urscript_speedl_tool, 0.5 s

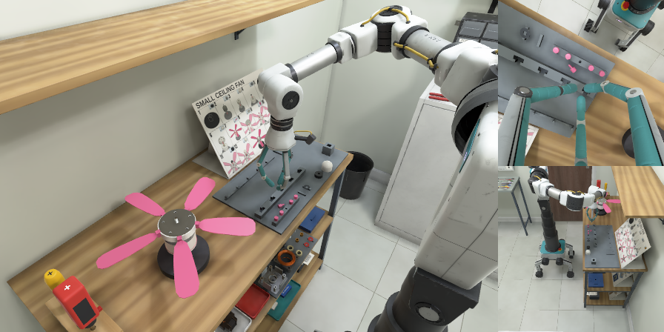R 83 619 705, 0 100 -1, -64 -1 -77, 13, tips 0 -14 199, 11 6 198, -11 7 198. Base. Camera 1544, 0 61 79, 100 0 0

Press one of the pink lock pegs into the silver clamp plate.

speedl(in_tool([0.037, -0.109, 0.104, 0.00, -0.01, -0.06]), a=5)
rq_move(226)
set_thumb([0.000, 0.000, 0.000])
set_index([0.000, 0.000, 0.000])
set_middle([-0.002, 0.001, 0.000])
set_base([0.000, 0.000, 0.000])
